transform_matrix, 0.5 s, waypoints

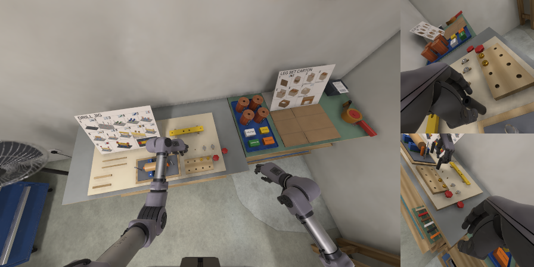R 310 -319 188, 0 0 -100, 82 57 0, 22, tips 15 29 124, 22 66 126, 5 65 125, -11 40 66, -27 38 60. L 465 124 91, 0 0 -100, -34 94 0, 30, tips 15 -24 124, 22 -69 125, 5 -70 125, -11 -40 66, -27 -37 60. Base. Head 0 66. Camera 220 0 928, 41 0 -91, 0 -100 0
right matrix: -0.574 0.819 -0.001 0.310 0.819 0.574 -0.001 -0.319 -0.001 -0.002 -1.000 0.188; gripper: 0.022; thumb: 0.015 0.029 0.124; index: 0.022 0.066 0.126; middle: 0.005 0.065 0.125; ring: -0.011 0.040 0.066; little: -0.027 0.038 0.060
left matrix: -0.939 -0.343 0.000 0.465 -0.343 0.939 0.001 0.124 0.000 0.001 -1.000 0.091; gripper: 0.030; thumb: 0.015 -0.024 0.124; index: 0.022 -0.069 0.125; middle: 0.005 -0.070 0.125; ring: -0.011 -0.040 0.066; little: -0.027 -0.037 0.060
base: 0.000 0.000 0.000
head: 0.000 1.149

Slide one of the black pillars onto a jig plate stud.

right gripper: 0.021; index: 0.023 0.067 0.125; little: -0.027 0.037 0.059
left matrix: -0.939 -0.344 0.002 0.465 -0.344 0.939 0.002 0.124 -0.002 0.001 -1.000 0.087; gripper: 0.017; thumb: 0.015 -0.030 0.124; index: 0.022 -0.060 0.125; middle: 0.005 -0.062 0.125; ring: -0.011 -0.040 0.067
